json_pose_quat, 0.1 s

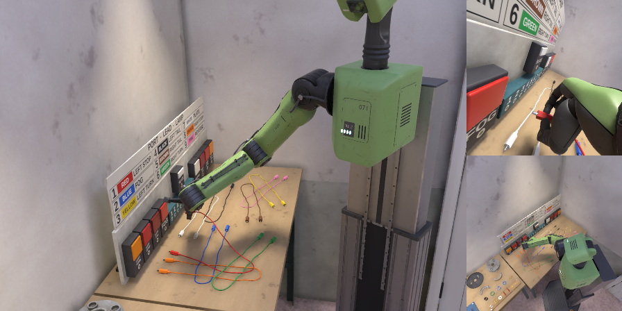R 247 -571 89, -8 -33 -94, -79 -56 26, 0, tips 16 37 105, 19 58 107, 6 45 63, -10 43 56. Base. Camera 1066 511 877, -64 -66 -39, -70 71 -4
{"arm": {"position": [0.247, -0.571, 0.089], "rotation": [0.167, 0.881, -0.440, 0.040], "gripper": 0.000, "thumb": [0.016, 0.037, 0.105], "index": [0.019, 0.058, 0.107], "middle": [0.006, 0.045, 0.063], "ring": [-0.010, 0.043, 0.056]}, "base": [0.000, 0.000, 0.000]}

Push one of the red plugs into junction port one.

{"arm": {"position": [0.248, -0.572, 0.089], "rotation": [0.168, 0.880, -0.442, 0.040], "thumb": [0.020, 0.053, 0.094], "index": [0.021, 0.044, 0.098], "middle": [0.006, 0.045, 0.062], "ring": [-0.010, 0.043, 0.055]}}
